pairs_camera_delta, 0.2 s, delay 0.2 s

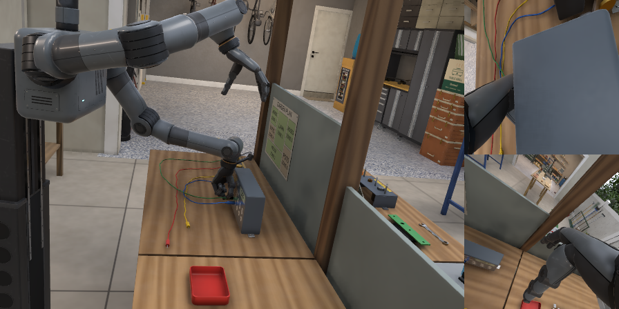R 36 -185 1233, -12 95 30, 99 13 -1, 96, tips 17 -13 122, 29 106 123, 6 107 125, -18 107 121. L -19 182 1626, 17 97 -18, 65 -25 -72, 0, tips 14 -37 106, 25 -56 109, 6 -45 63, -14 -43 56. Base. Camera 705, 13 -94 -30

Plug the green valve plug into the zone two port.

R: position x=+1 y=+2 z=-1 thumb thumb_x=+0 thumb_y=+0 thumb_z=+0 | L: position x=+11 y=-2 z=-3 rotation rx=+0.2 ry=-0.1 rz=-2.0 grip=+1 thumb thumb_x=+8 thumb_y=-19 thumb_z=-12 index index_x=-2 index_y=+22 index_z=-16 middle middle_x=+0 middle_y=+0 middle_z=+1 ring ring_x=+0 ring_y=+0 ring_z=+0 | base forward=+0 left=+0 turn_left=+0.0
